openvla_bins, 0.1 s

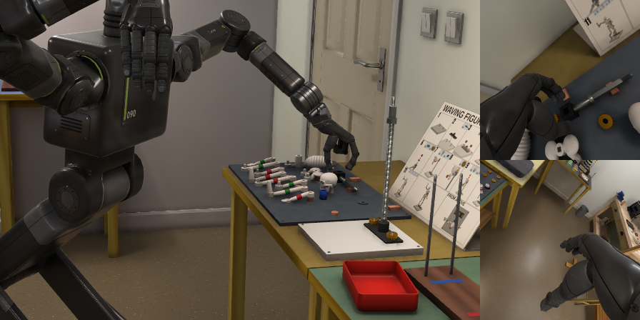R -129 -127 1215, -3 97 25, 9 26 -96, 96, tips 15 -12 123, 21 106 124, 4 106 125, -13 107 122, -28 104 102. L 285 16 2226, -3 97 25, -97 3 -24, 42, tips 15 -18 124, 24 -75 125, 6 -75 125, -10 -40 66, -22 -39 59. Base. Camera 617, 3 -97 -25

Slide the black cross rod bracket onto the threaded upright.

128 128 128 128 128 128 255 128 128 128 128 128 128 128 128 128 128 128 128 128 128 128 128 133 129 128 128 128 112 128 128 128 128 128 128 128 128 128 128 128 128 128 128 128 128 128 128
